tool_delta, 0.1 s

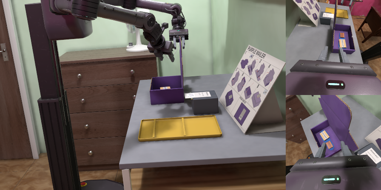R 85 336 1691, 29 70 65, 87 9 -49, 48. L 178 343 2041, -7 59 -81, -100 -3 7, 36. Base. Camera 567, -3 29 96, 100 9 0

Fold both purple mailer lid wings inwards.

R489522486511505487494 L500500500 B500500500
